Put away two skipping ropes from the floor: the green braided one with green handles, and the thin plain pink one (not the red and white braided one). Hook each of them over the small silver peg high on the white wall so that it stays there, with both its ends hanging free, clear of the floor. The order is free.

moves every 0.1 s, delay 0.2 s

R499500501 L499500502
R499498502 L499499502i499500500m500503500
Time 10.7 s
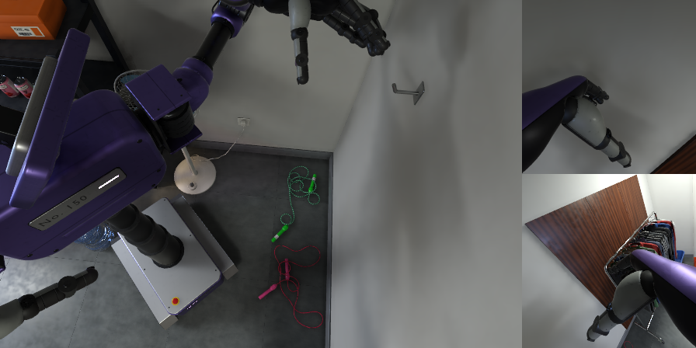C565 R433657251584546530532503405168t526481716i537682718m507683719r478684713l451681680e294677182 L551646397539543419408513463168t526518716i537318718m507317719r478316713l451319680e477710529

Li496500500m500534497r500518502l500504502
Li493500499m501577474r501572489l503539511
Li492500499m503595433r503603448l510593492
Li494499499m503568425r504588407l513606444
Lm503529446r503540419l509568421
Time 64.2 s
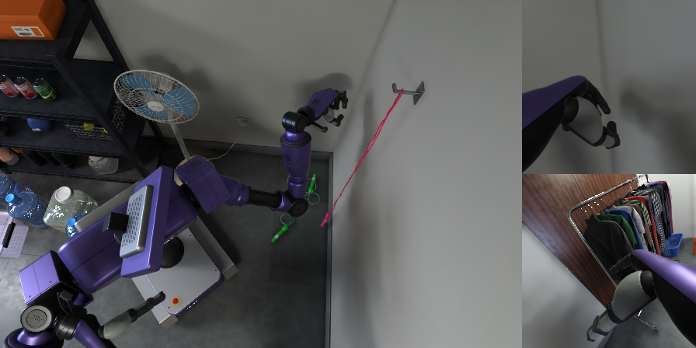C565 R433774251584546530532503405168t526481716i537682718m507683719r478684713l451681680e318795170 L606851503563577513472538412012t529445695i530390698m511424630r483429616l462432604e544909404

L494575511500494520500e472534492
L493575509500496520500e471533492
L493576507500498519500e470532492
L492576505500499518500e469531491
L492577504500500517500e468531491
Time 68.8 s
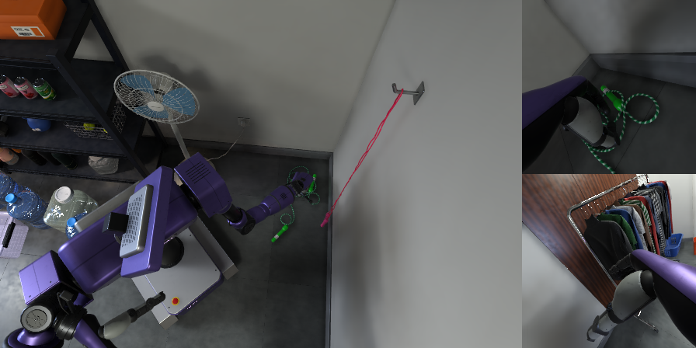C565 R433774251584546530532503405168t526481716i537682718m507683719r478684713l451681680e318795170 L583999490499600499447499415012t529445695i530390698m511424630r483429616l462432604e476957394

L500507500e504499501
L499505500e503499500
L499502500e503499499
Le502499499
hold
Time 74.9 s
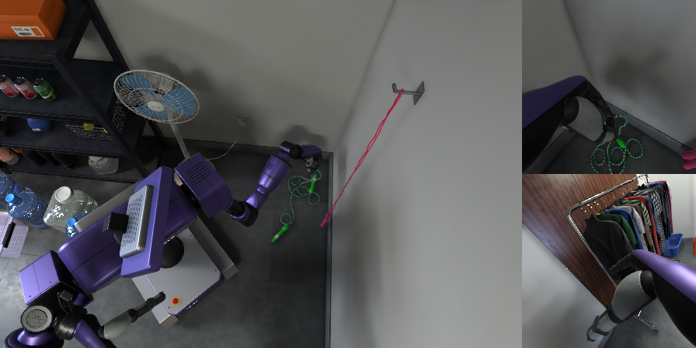C565 R433774251584546530532503405168t526481716i537682718m507683719r478684713l451681680e318795170 L594997496527590467434493425000t531432696i532409697m512421610r482425598l461426589e480956405

hold
hold
L500482501499502496500
L500464501499503493500
L498447501500503490500e502499500
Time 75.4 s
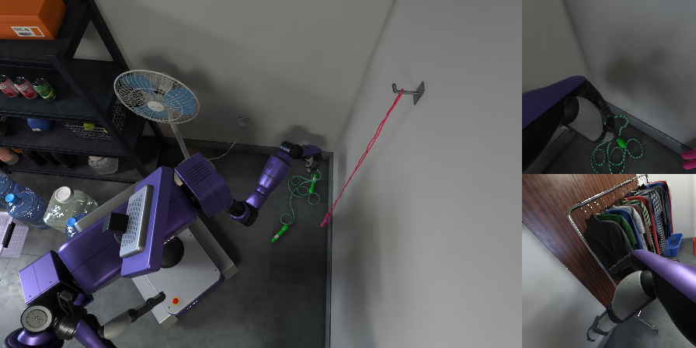C565 R433774251584546530532503405168t526481716i537682718m507683719r478684713l451681680e318795170 L595995496529590466433494426000t531432696i532409697m512421610r482425598l461426589e479956405

L499439499500504488500e504499499
L498433498499505487500e505498502
L498430498499506486500e507498506
L497428496500506486500e509497507
L497428495500506487500e510496508
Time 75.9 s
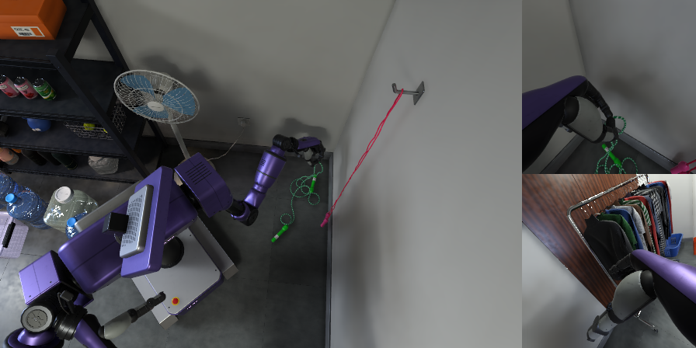C565 R433774251584546530532503405168t526481716i537682718m507683719r478684713l451681680e318795170 L595961495546582467429512430000t531432696i532409697m512421610r482425598l461426589e480955406

L497428493501506487500e512495509
L497428493501507488500e514494511
L497428492502506488500e517493513
L496428491502506489500e518491514
L496428491503506490500e520490516
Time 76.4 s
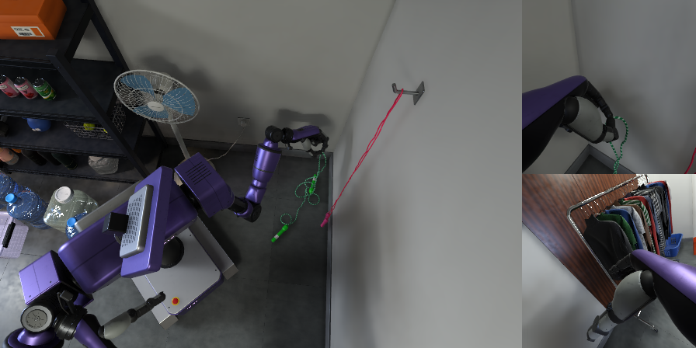C565 R433774251584546530532503405168t526481716i537682718m507683719r478684713l451681680e318795170 L594922491561572467428532438000t531432696i532409697m512421610r482425598l461426589e486953412

L496427490504506490500e522488518
L496428489504506490500e523487521
L496428489504505491500e524484522
L496427490505505491500e525481524
L495426489506505492500e526478526
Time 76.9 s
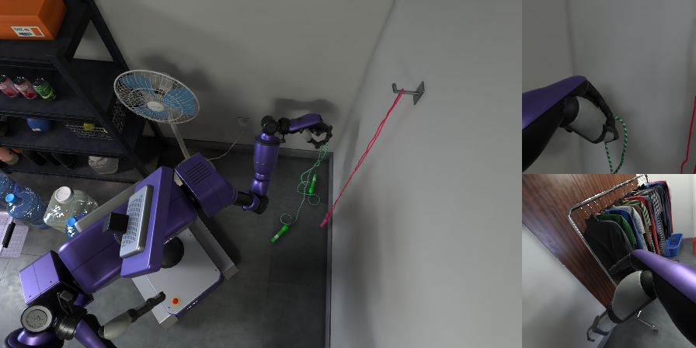C565 R433774251584546530532503405168t526481716i537682718m507683719r478684713l451681680e318795170 L593883486570564469431550448000t531432695i532410697m512421610r482425598l461426589e497946424

L494427489506504492500e527476528
L495428488506503493500e527474528
L495428487506503493500e527470530
L495427487506503493500e527466530
L494428487506502493500e526463531
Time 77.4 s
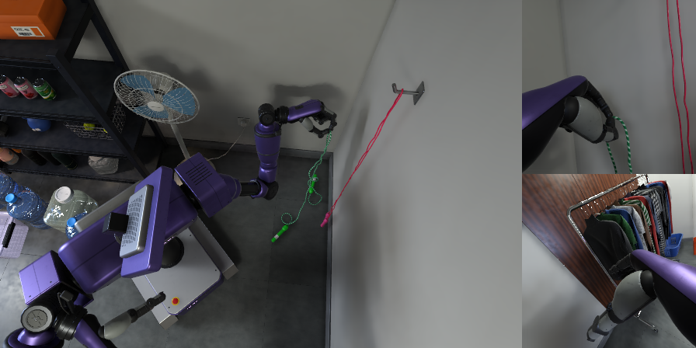C565 R433774251584546530532503405168t526481716i537682718m507683719r478684713l451681680e318795170 L591848480575560472434563458000t531432695i532410697m512421610r482425598l461426589e508935438

L495429486507502494500e525460530
L495429485507502494500
L495428484507501494500
L495429483506501494500
L496430482506501494500
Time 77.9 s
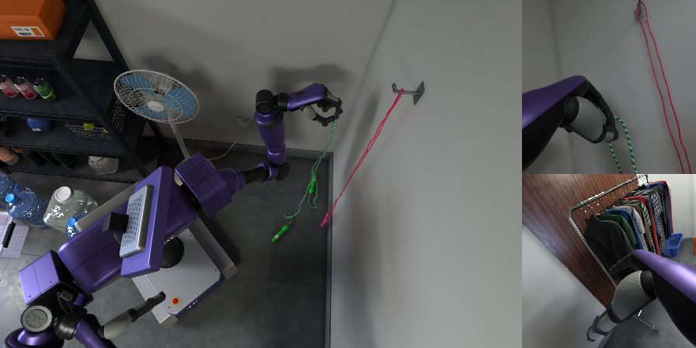C565 R433774251584546530532503405168t526481716i537682718m507683719r478684713l451681680e318795170 L589805471580556478440574470000t531432695i532410697m512421610r482425598l461426589e526905462

L496430482506501495500
L496430481506501495500
L497430479506501495500
L498430478506501495500
L498431478506501496500
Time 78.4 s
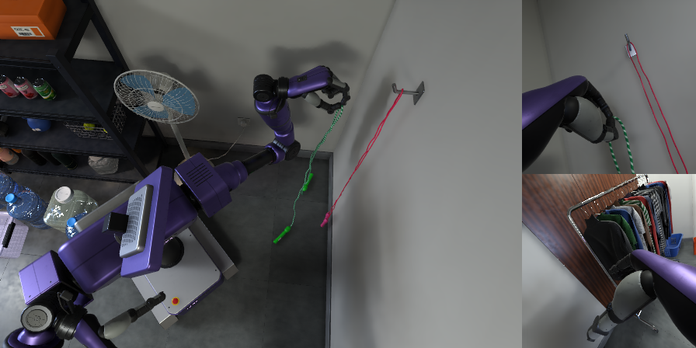C565 R433774251584545530532503405168t526481716i537682718m507683719r478684713l451681680e318795170 L588768460582555482443580481000t531432695i532410697m512421610r482425598l461426589e536869475

L498433478505501496500
L499437479505501496500
L501443481504501496500
L501448482503501496500
L502453483503500496500
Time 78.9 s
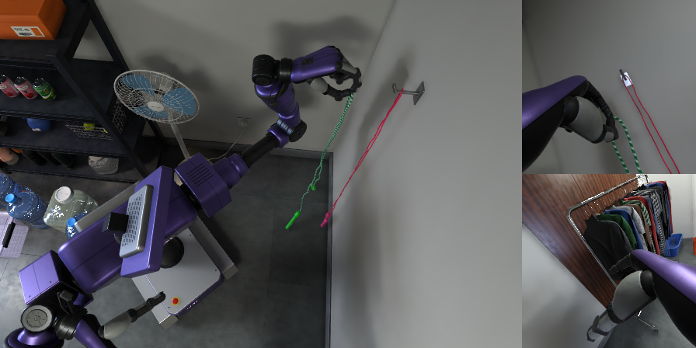C565 R433774251584545530532503405168t526481716i537682718m507683719r478684713l451681680e318795170 L588733448581556486442581493000t531432695i532410697m512421610r482425598l461426589e537832479

L502456485503500496500
L502459485503500496500
L502461485502500497500e500470490
L503463485502500497500
L504465484502500497500
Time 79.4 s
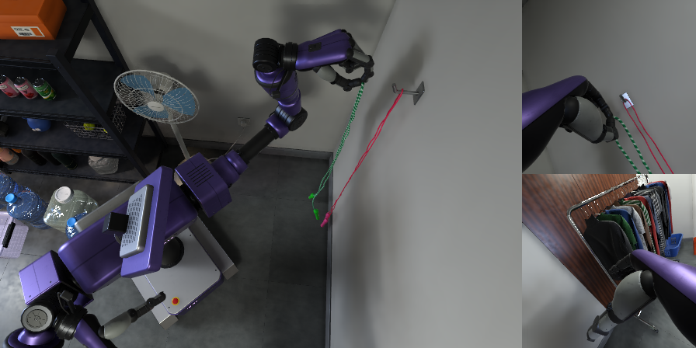C565 R433774251584545530532503405168t526481716i537682718m507683719r478684713l451681680e318795170 L589710439581558488442581500000t531432695i532410697m512421610r482425598l461426589e535807477

L504467486502499497500
L504468487502499497500
L504471486502499497500
L505476488502499497500
L504481491
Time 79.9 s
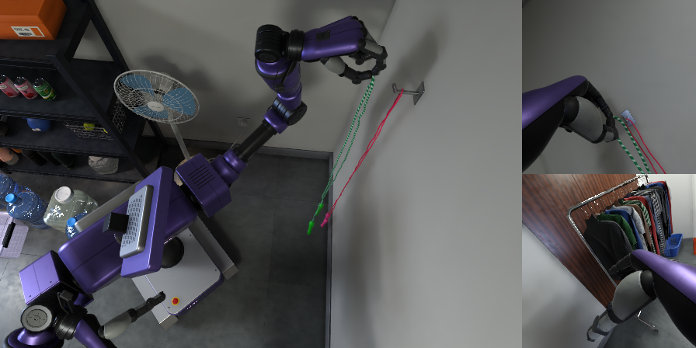C565 R433774251584546530532503405168t526481716i537682718m507683719r478684713l451681680e318795170 L592692430580559491441580505000t531432695i532410697m512421610r482425598l461426589e531788472

L502489497
hold
hold
hold
hold
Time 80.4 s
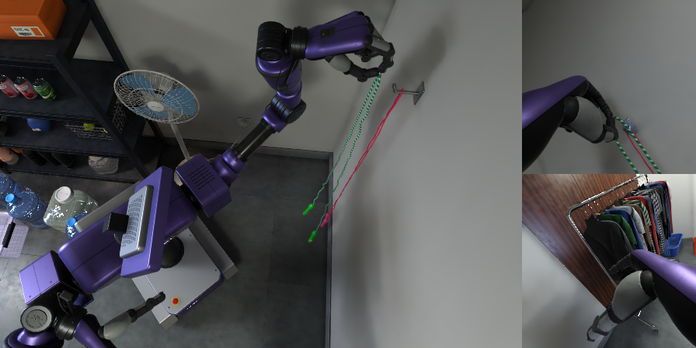C565 R433774251584546530532503405168t526481716i537682718m507683719r478684713l451681680e318795170 L593687427581558493442582505000t531432695i532410697m512421610r482425598l461426589e530785471

hold
L499498502
L499498503
hold
hold
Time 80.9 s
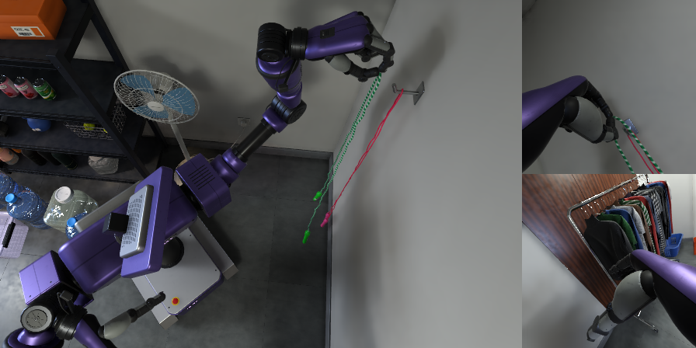C565 R433774251584546530532503405168t526481716i537682718m507683719r478684713l451681680e318795170 L593687427582557492443582505000t531432695i532410697m512421610r482425598l461426589e530785471

L498499501
hold
hold
hold
hold
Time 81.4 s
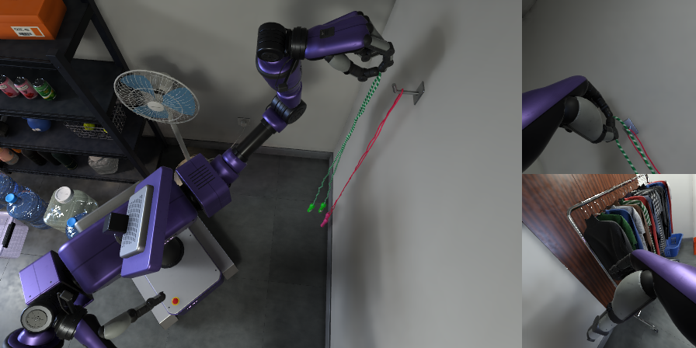C565 R433774251584546530532503405168t526481716i537682718m507683719r478684713l451681680e318795170 L593687427582557492443582505000t531432695i532410697m512421610r482425598l461426589e530785471

hold
hold
hold
hold
hold
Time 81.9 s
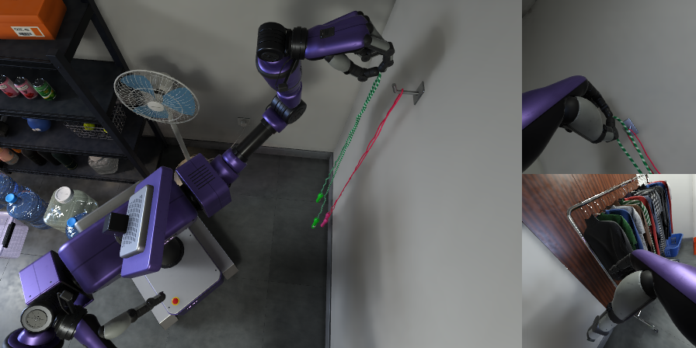C565 R433774251584546530532503405168t526481716i537682718m507683719r478684713l451681680e318795170 L593687427582557492443582505000t531432695i532410697m512421610r482425598l461426589e530785471

hold
hold
hold
hold
hold
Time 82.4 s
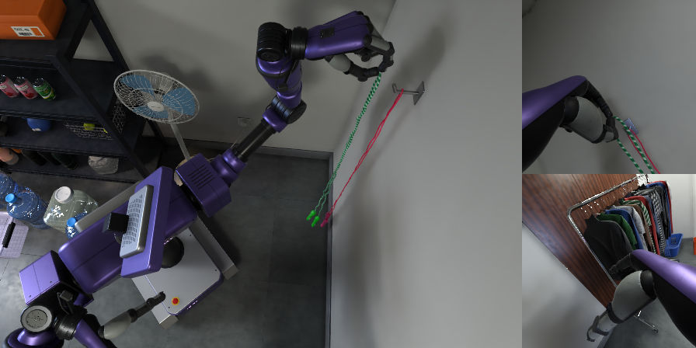C565 R433774251584546530532503405168t526481716i537682718m507683719r478684713l451681680e318795170 L593687427582557492443582505000t531432695i532410697m512421610r482425598l461426589e530785471

hold
hold
hold
hold
hold
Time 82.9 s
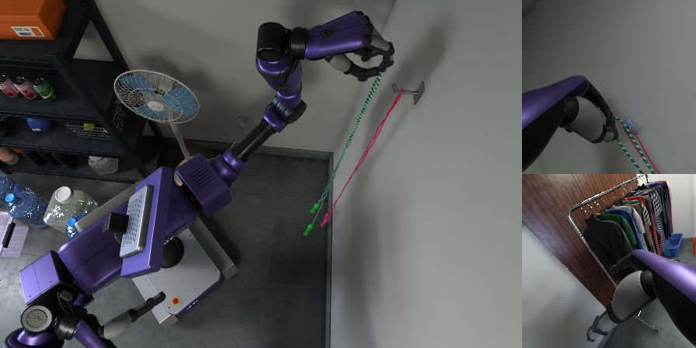C565 R433774251584546530532503405168t526481716i537682718m507683719r478684713l451681680e318795170 L593687427582557492443582505000t531432695i532410697m512421610r482425598l461426589e530785471

hold
hold
hold
hold
hold
